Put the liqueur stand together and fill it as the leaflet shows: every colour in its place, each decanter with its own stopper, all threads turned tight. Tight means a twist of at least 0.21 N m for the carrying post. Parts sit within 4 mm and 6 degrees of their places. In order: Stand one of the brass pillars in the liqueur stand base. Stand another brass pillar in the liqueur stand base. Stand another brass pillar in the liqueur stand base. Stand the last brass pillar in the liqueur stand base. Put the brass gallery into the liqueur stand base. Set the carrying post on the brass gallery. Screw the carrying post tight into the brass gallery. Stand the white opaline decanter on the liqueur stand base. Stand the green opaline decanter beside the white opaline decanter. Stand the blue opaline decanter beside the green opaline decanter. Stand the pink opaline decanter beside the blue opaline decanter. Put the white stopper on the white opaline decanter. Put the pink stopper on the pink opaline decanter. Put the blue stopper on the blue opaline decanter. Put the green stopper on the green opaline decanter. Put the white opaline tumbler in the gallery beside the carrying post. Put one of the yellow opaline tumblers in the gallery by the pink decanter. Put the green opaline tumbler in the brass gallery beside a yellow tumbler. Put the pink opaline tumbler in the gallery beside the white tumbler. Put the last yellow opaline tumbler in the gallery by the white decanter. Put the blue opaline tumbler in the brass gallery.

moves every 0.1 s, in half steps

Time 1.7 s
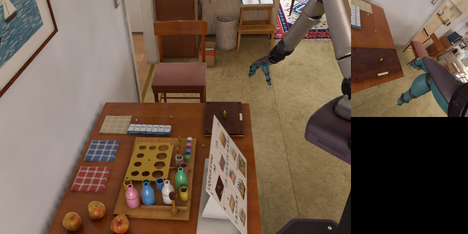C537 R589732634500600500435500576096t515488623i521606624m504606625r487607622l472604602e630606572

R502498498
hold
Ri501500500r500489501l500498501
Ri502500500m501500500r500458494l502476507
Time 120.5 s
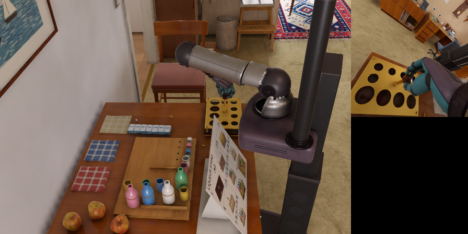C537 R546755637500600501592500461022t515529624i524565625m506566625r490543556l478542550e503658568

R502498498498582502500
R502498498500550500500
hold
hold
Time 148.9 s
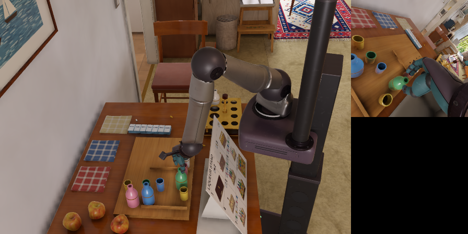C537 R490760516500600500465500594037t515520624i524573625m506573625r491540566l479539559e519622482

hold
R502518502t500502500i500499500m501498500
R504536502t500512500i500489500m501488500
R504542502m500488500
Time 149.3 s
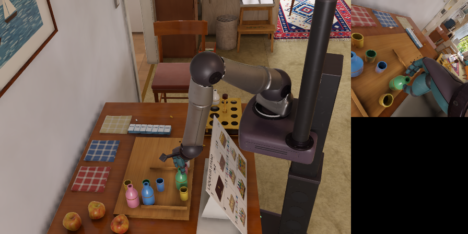C537 R490763517500600500465500594026t515526624i524567625m507566626r491540566l479539559e518625481

R502530500t500505500i500495500m500496500
R502514500t501505499i499499500m500498499r500500499
R502506502t501511497i499497499m500496498r500500497l500500498
Rt502518494i499492497m499491496l501500497
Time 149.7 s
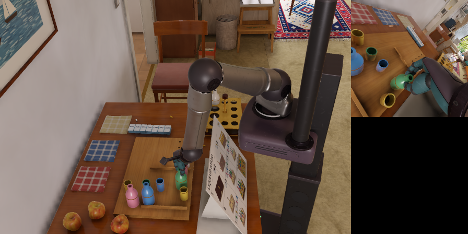C537 R490766516500600500465500594017t515531624i523564625m507563625r491540564l479539558e516629479

R502500502t502515495i499493498m499493497r500500497
Rt502516495i499493498m499492497r500500497l501501497
hold
Rt501517495i499491498m500491497r499500497l500500498
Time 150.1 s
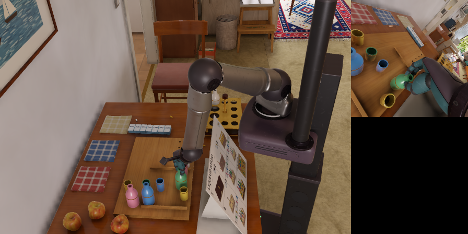C537 R490766516500600500465500594016t515532624i523563625m505562624r491540561l479540555e516629479

R502496502t501517494i499491497r499500497l500500498e504498494
R504474502
R505448508r500501498l500501498
R512418527500498500500
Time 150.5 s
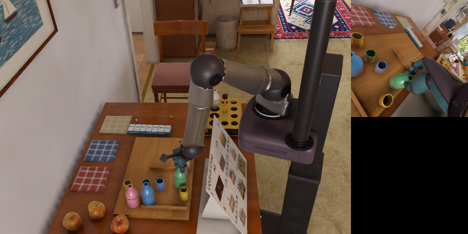C537 R490763517500600500465500594015t515533624i524563625m506562625r490540558l479540553e518626480

R518404550
R528414580500496500500r500501499l500501499e541424541
R536434603500496500500
R541462614500496500500
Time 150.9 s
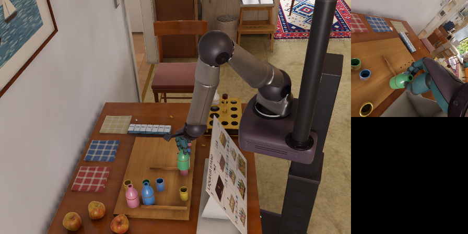C537 R494747531500600500463500593015t515533624i524563625m506562625r490541557l478542552e524612487

R543478614500496500500r500501499e488496529
R545490616e462494579
R547496622500496500500e447488634
R546498628500494502500e453488663
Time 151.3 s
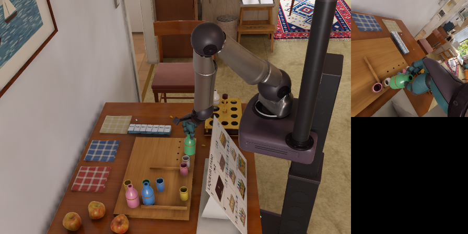C537 R502746552501600500461500592015t515533624i524563625m506562625r490542556l478542551e520610499

R546500628e467492670
R546498628500494502500e485496667
R546498628500494500500e501496661
R548498630500494500500e518498654
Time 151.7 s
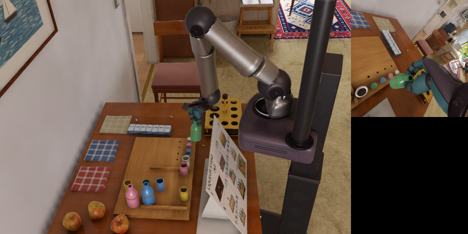C537 R508746572500600500459500591015t515533624i524563625m506562625r490542556l478542551e515609528

R548498630500494500500e533500645
R548498632500494500500e543500636
R548498632e554502627
R548498632500496502500e561504617
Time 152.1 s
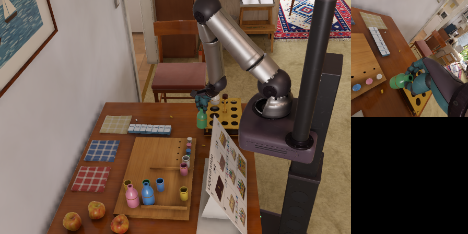C537 R516746595500600500455500590015t515533624i524563625m506562625r490542556l478542551e522609553

R548500630500494502500e568506610
R548502630e572510602
R548504630502494500500
R548506628
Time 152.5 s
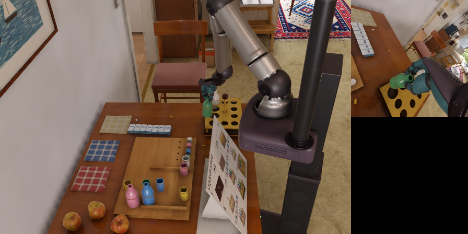C537 R525747621500600500452500588015t515533624i524563625m506562625r490542556l478542551e534611571

R546510626500494500500
R543518616
R538524601500496500500
R528532574
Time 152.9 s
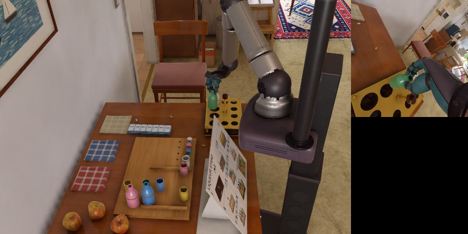C537 R532751641500600499450501587015t515533624i524563625m506562625r490542556l478542551e548616586

R516538547
R508532525
R503518508
hold
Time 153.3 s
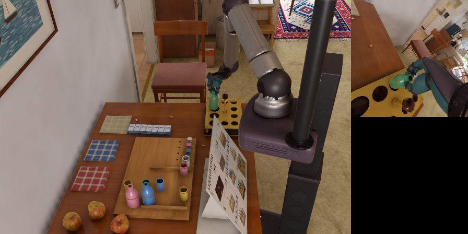C537 R534756646500600499450501586015t515533623i524563625m506562625r490542556l478542551e551622592

hold
hold
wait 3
R500496496
hold
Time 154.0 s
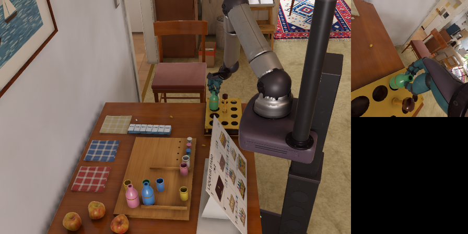C537 R534756645500600500450500587015t515533623i524563625m506562625r490542556l478542551e550622592

hold
R500498496
hold
hold
R508498499
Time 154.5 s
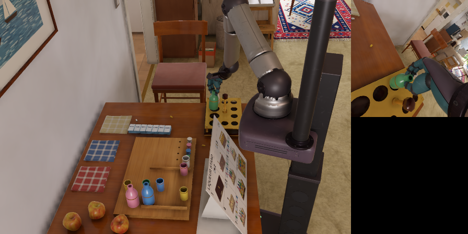C537 R534756645500600500450500587015t515533623i524563625m506562625r490542556l478542551e550622592

R514496501
R514496501
hold
hold
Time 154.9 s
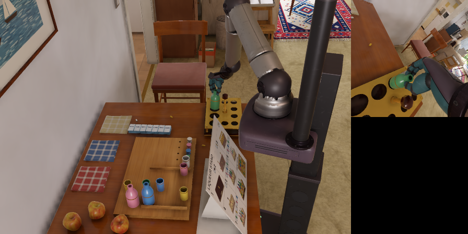C537 R535756646500600500450500587015t515533623i524563625m506562625r490542556l478542551e552622592

hold
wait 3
R502500498
R502502498
R502506498
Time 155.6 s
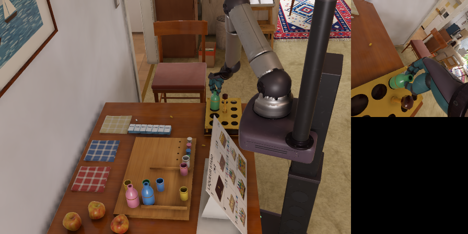C537 R536756646500600500450500587015t515533623i524563625m506562625r490542556l478542551e551622593

R500508498
R500508498
R500508498
R502510498
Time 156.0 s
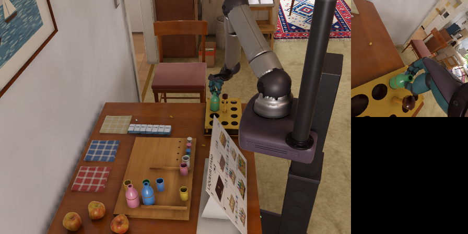C537 R535758646500600500450500587015t515533623i524563625m506562625r490542556l478542551e551624593

R500510498t501515495i498490497m500491496r499501499
R500510498
R500510498
R500510498
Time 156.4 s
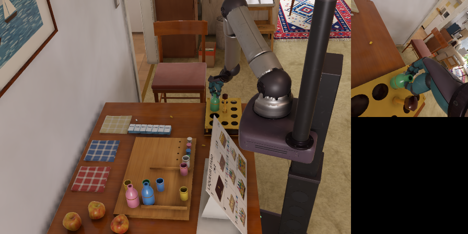C537 R535761646500600500450500586015t515532624i523563625m506561625r490543556l478542551e550626594

R500510496
R500510496
R500510496
R500510498
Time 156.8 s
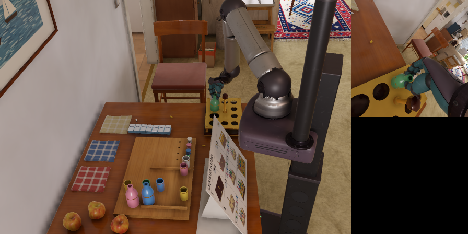C537 R535763645500600500450500587015t515532624i523563625m506561625r489543556l478542551e549628595

R498510498
R498510498
R498510498
R500510498
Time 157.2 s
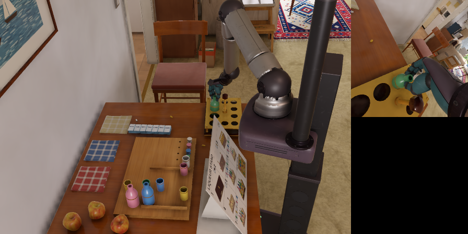C537 R535765645500600500450500586015t515532624i523563625m506561625r489543556l478542551e548630596

R500510498
hold
R502496496
hold
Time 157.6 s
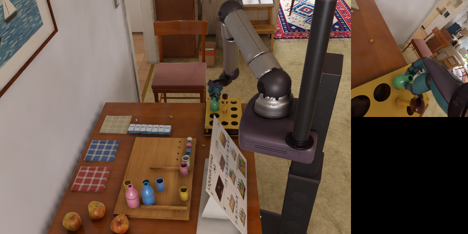C537 R534765645500600500450500586015t515532624i523562625m506561624r489543556l478542551e547630596

hold
hold
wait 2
Rt501509497i499495498m500496498
Rt500501500i500499500m500499500
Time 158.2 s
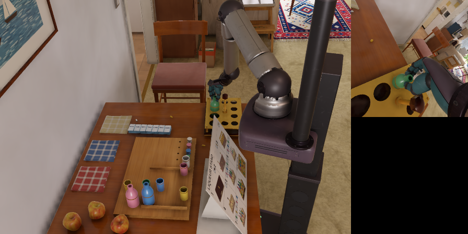C537 R535765645500600500450500586015t515532624i523562625m506561624r489543556l478542551e547630596

R502492498t500498500i500502500m500502500
R500486498t500496500i500504500m500504500
R497466490t500491500i500510500m500510500r500499502l500500501
R490450477500498500500t500491500i500510500m500510500r500499504l501498503
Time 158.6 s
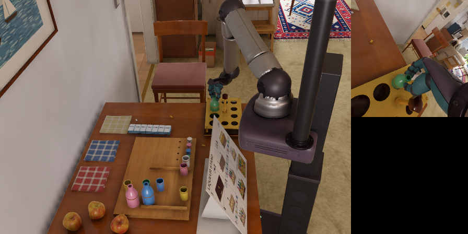C537 R535763645500600500450500587025t514527624i523567625m506566625r490542556l478542551e548628595

R476438448500494500500l500499503
R460440421500492500500i500502500m500503500r500499506l501498505
R446452395500490500500m500501501r500500504l500500503
R439464383500488500500r500500503l500500503
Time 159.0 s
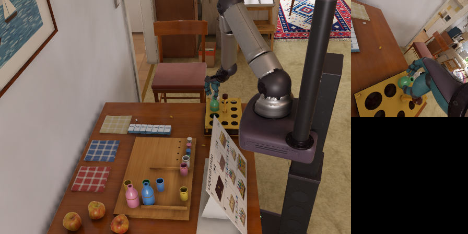C537 R530754636500600500447500585038t514521624i523574625m506573625r490541562l478540556e544618586

R437476379500488500500r500500502l500500502
R437484379500488500500r500500502
R438490377500488500500
R438492377500488500500r500500501l501500501
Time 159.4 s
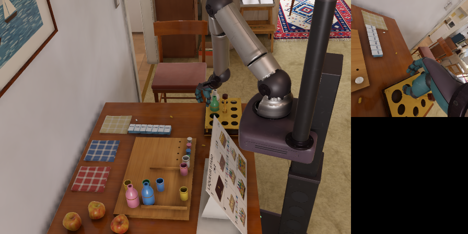C537 R518750615500600500441500581038t514521624i523574625m506573625r490541564l478540558e532613572

R436496377500486500500r500499501
R436498377500486500500
R436500377500486500500r500499501
R436500377498488502500
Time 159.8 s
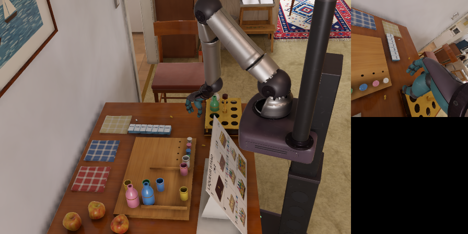C537 R506749591500600501434500575038t514520624i523574625m506573625r490540566l479540559e522612557

R436498377498488502500
R437498379500488500500
R438498377500488500500e467500379
R436500377500486500500
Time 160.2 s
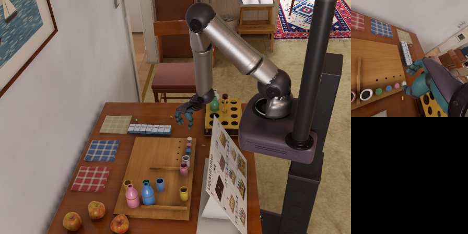C537 R494749569500600500429500570038t514520624i523574625m506573625r490540566l479540559e515611538

R436500377500488500500
R435500379500488500500
R437500379500488500500
R437498379500486500500
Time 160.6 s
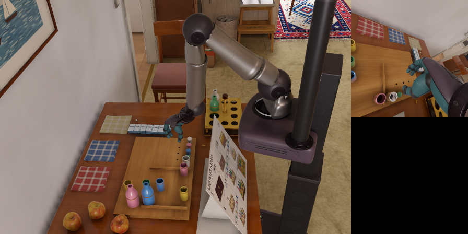C537 R482749548500600500424500565038t514520624i523574625m506573625r490540566l479540559e513612516

R437500379500486500500
R435500379500486500500
R435504379500488502500
R437506381500488502500
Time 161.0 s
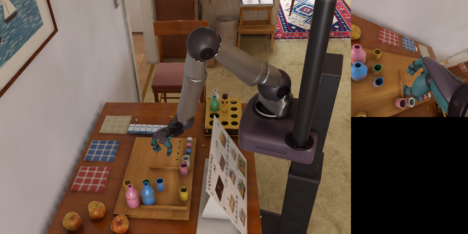C537 R472750529500600501419500559038t514520624i523574625m506573625r490540566l479540559e517615496

R439510381500488500500
R439514385500488500500
R446522395500490500500
R455528412500490502500
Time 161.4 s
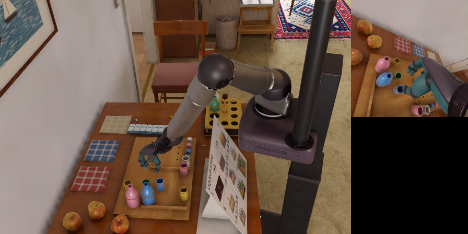C537 R460753506500600501415500553038t514520624i523574625m506573625r490540566l479540559e525626471

R469534437
R481536462498496502500
R491528483
hold
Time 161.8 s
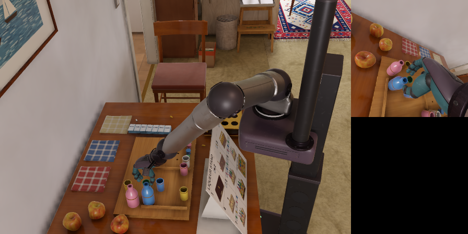C537 R455758497500600500413500550038t514520624i523574625m506573625r490540566l479540559e529638460

hold
hold
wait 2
R504500504
R504498506
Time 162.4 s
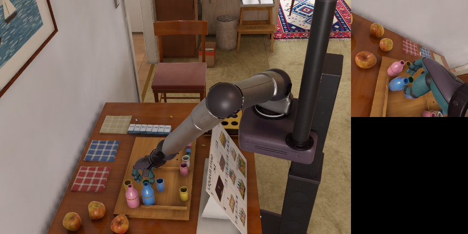C537 R455759497500600500413500550038t514520624i523574625m506573625r490540566l479540559e529638460

R506498506
hold
hold
hold
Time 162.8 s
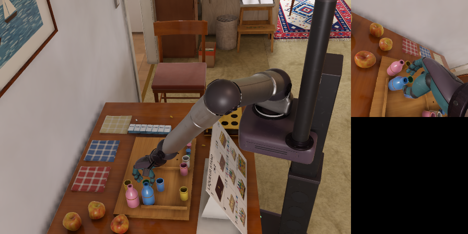C537 R455759497500600500413500550038t514520624i523574625m506573625r490540566l479540559e527637462

R502520504t501501501i500499501m500497500
R502538502t501511501i500489501m500488500
R502542504i500488500m500488500
R504530502t500506500i500493500m500499500
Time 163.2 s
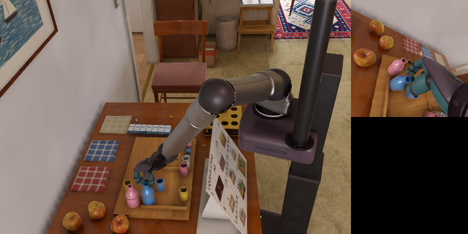C537 R455764497500600500413500550022t515528625i523565626m506564626r490540566l479540559e523638465

R504514502t500506498i500496498m500497498r500500499
R504506500t501512496i499495498m500495497r500500497l500500498
Rt502519493i499491497m500489496
Rr500500497l501500497
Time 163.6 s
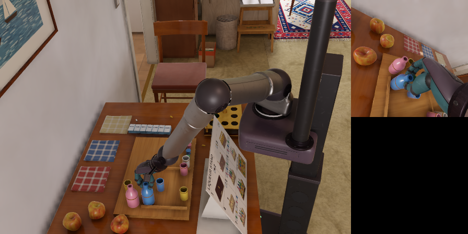C537 R455766497500600500413500550016t515531624i523563625m506562624r490540564l479540558e521639466

Ri499491497r500500497
Rt501516495m499492497l501501498
Rr500500497l500500498
R502496502l500500498
R504476504t502517495r500501497l500500498
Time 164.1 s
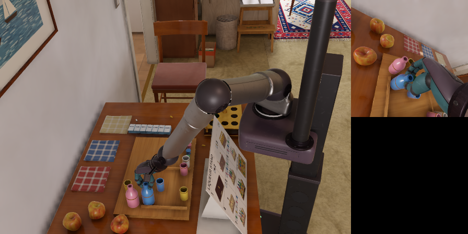C537 R455766497500600500413500550015t515532623i524562625m506562624r490540560l479540554e521639466

R505450508t502514496i499493498m500494498r500501497l500501498
R514420521t501511497i499494499m500495499l500501498
R527406540500498500500r500501498l500501498
R543414570t501512496i498493498m500494498
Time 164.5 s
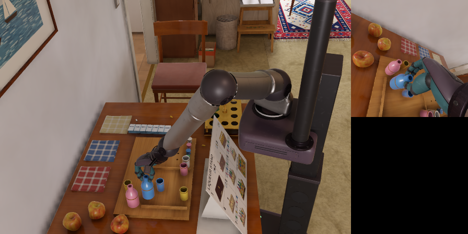C537 R456757499500600500413500550015t515532624i524563625m506562625r490541557l478541552e525629468

R555432595500496500500t501514496i498492497m500493497r500501499l500501499
R564458609500496500500t501516495i498491497r500502499
R565474611500494500500i499491497
R567488612t502518494i499490497m500491496
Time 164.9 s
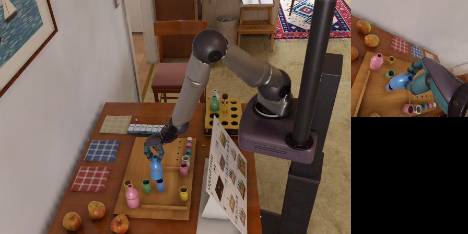C537 R465747515500600500412500548015t515532624i523562625m506561625r490542556l478542551e520612495

R569494612500496500500
R569498614500496500500
R569498614498494500500
R569498614
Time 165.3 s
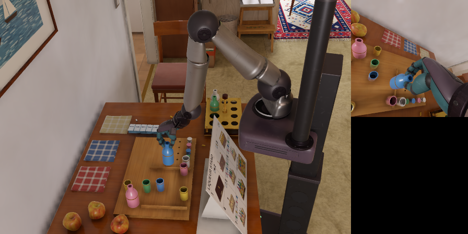C537 R477746535500600501411499546014t515532624i524562625m506561625r490543556l478542551e517608519

R571498614498496500500t501517495
R571498616500496500500
R571498616500494500500
R569498616t501516495i498492498m500492497
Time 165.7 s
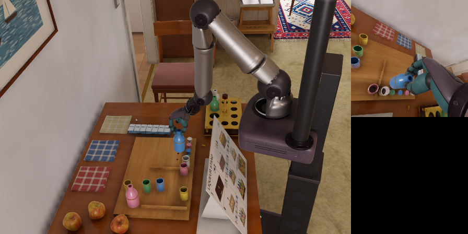C537 R489746555500600500410500543015t515532624i524562625m506561625r490543556l478542551e520607541

R569498616500496500500t501515495m500493497
R571498614500496500500t501514496
R571498614500496500500t501513496i499492497
R569498614500496500500t501512496i499493497m499494497
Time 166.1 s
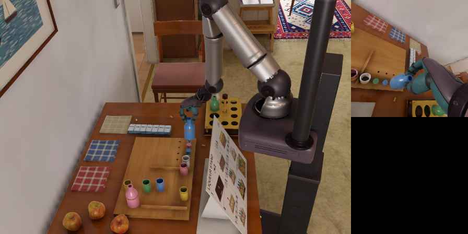C537 R501746575500600500409500541015t515532624i523562626m507561625r490543556l478542551e530607561

R569500616500494500500i499493498e570506584
R569500614i499494498
R571502614500496500500t502514496i499493498m500494497
R569502614500496500500t502515495i499492497m500493497
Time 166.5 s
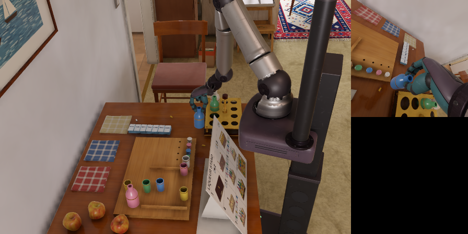C537 R514746598500600500407500538015t515532624i523562625m506561624r490543556l478542551e542608575

R569506614500496500500t501516495i499491497
R567510612500494500500
R566516608m500492497
R559522595500496500500
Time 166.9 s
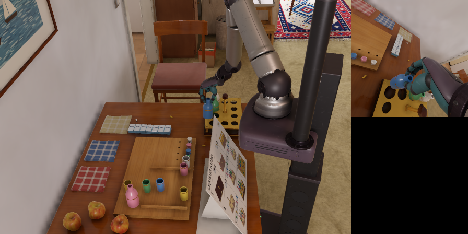C537 R525748618500600500406500535014t515532624i524561625m506561624r490543556l478542551e552613585

R548528578
R534534553502498500500
R522536532
R511526513t502515496i498492498
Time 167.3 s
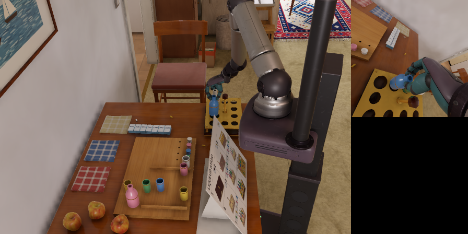C537 R532754630500600500406500534014t515532624i524561625m506560625r490543556l478542551e555620593

hold
hold
Rt501513496i499493498m500493497
Rt501512496m500494497
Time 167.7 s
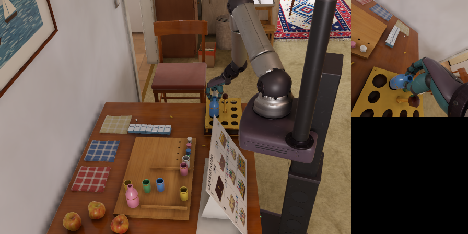C537 R533756630500600500406500534015t515531624i524562626m506560625r490543556l478542551e555622594

Rt501511497i499494498
Rt501510497m500495498
hold
Ri499495498
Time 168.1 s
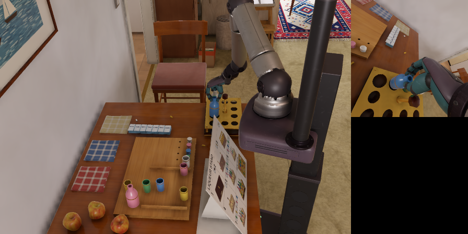C537 R533756630500600500406500534015t515531624i524562625m506560625r490543556l478542551e555622594

hold
hold
R500498496
R498498494t501513496i499493498m500494497
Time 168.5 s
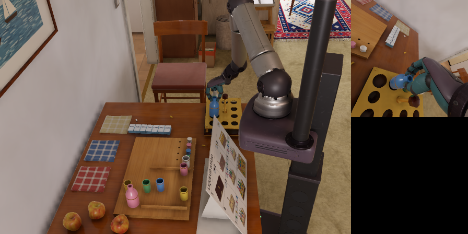C537 R533756630500600500406500534015t515531624i524562625m506560625r490543556l478542551e555622594

hold
hold
hold
hold
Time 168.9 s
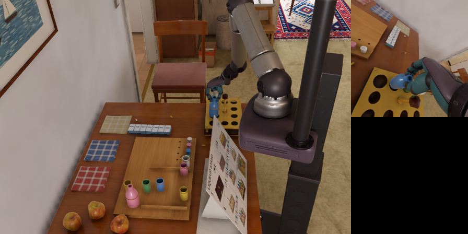C537 R532756630500600500406500534015t515531624i524562625m506560625r490543556l478542551e555622594

R504498498
R508502501
R508504501
R506508500
R502508500
